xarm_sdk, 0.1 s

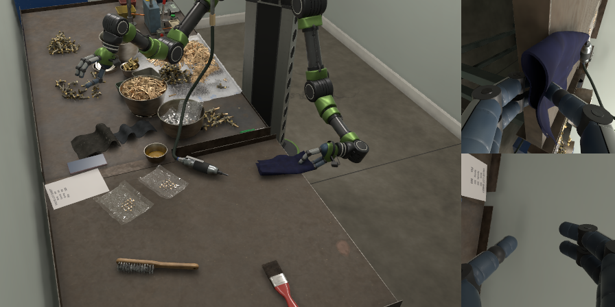R 827 -407 354, 89 -22 -39, 38 -9 92, 45, tips 0 -32 145, 12 31 146, -12 31 146. L 539 395 4, 50 -74 -44, 25 -36 90, 0, tips 0 11 147, 12 -5 148, -12 -6 148. Camera 2031 684 1286, -71 -29 -64, -40 92 2
right.set_servo_cartesian([827.0, -407.0, 354.4, 113.1, 0.2, 76.0])
right.set_gripper_position(306)
right.move_thumb(0.0, -31.7, 145.4)
right.move_index(11.5, 30.8, 146.4)
right.move_middle(-11.5, 30.8, 146.4)
left.set_servo_cartesian([538.8, 395.3, 4.3, 116.1, 0.1, 34.1])
left.set_gripper_position(0)
left.move_thumb(0.0, 11.2, 146.8)
left.move_index(11.5, -4.9, 147.7)
left.move_middle(-11.5, -5.6, 147.8)

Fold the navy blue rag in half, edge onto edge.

right.set_servo_cartesian([827.0, -406.7, 354.5, 113.1, 0.2, 76.0])
right.set_gripper_position(308)
right.move_thumb(0.0, -31.8, 145.4)
right.move_index(11.5, 30.5, 146.6)
right.move_middle(-11.5, 30.5, 146.6)
left.set_servo_cartesian([540.0, 393.9, 11.0, 118.3, 0.4, 34.2])
left.move_thumb(0.0, -8.7, 137.0)
left.move_index(11.5, 9.8, 140.8)
left.move_middle(-11.5, 7.0, 141.1)
